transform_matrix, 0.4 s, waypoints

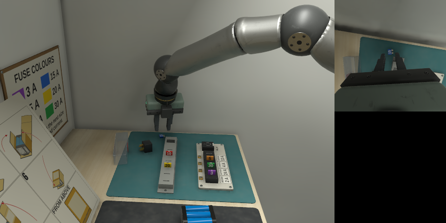R 676 -323 45, 9 -33 -94, -97 -24 0, 28. Camera 603 585 464, 6 -93 -37, -100 -7 1
matrix: 0.229 -0.970 0.086 0.676 -0.912 -0.244 -0.329 -0.323 0.340 -0.003 -0.940 0.045; gripper: 0.028

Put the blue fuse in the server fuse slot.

matrix: 0.230 -0.969 0.088 0.678 -0.909 -0.246 -0.338 -0.333 0.349 -0.002 -0.937 0.015
